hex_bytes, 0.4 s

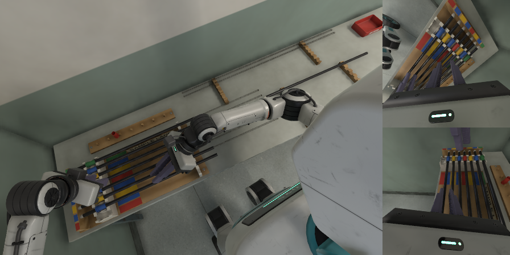R -177 683 104, -66 62 -43, -39 20 90, 17. L -341 616 84, -8 97 25, -96 -14 26, 28. Base. Camera 775, -7 92 38, 100 8 0

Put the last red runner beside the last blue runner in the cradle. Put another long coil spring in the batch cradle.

5DFA174006D57C96C2DE6465964AC17504ED43FC77800800800
